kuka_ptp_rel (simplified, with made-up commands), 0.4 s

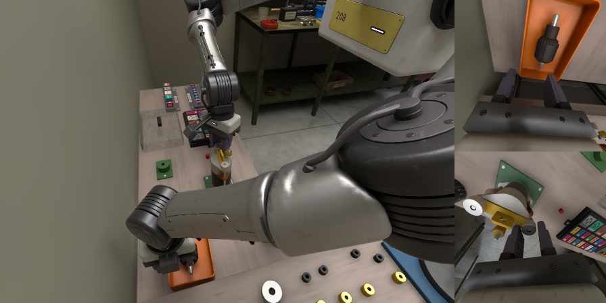R joints 74 16 -107 101 70 -73 52, 419 0 165, 0 0 -100, 63 -78 0, 28. L joints 78 31 -120 68 -86 53 -54, 589 264 101, 0 0 -100, -100 4 0, 50. Torso joints 526. Base. Camera 542 468 591, -21 -69 -69, -96 27 3

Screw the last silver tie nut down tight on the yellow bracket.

R: PTP_REL {A1 4.23, A2 -0.90, A3 -5.03, A4 -0.97, A5 3.20, A6 4.98, A7 -44.48}
